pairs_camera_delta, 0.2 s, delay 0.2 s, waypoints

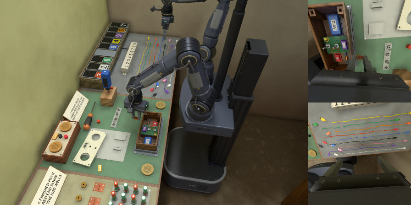R 74 -447 1531, -1 69 72, 17 -71 68, 110. L -95 76 1274, -3 69 72, -95 -24 19, 23. Base. Camera 1890, 2 -69 -72

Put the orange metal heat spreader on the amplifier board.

R: position x=-1 y=+0 z=+0 rotation rx=+0.0 ry=-0.1 rz=+0.1 | L: position x=+72 y=+11 z=-25 rotation rx=+0.2 ry=-5.0 rz=-5.9 grip=-23 | base forward=+0 left=+0 turn_left=+0.0
